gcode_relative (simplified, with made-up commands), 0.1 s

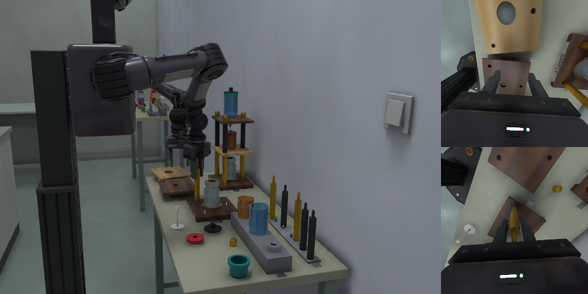R 371 120 130, 0 0 -100, 79 61 0, 28. L 342 346 112, 0 0 -100, 100 1 0, 61. Base. Camera 56 -1367 602, 26 94 -23, 97 -26 1

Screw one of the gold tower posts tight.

T1 G91 G1 X-0.3 Y-0.7 Z0.0 A0.1 B0.0 C12.9 S28.4
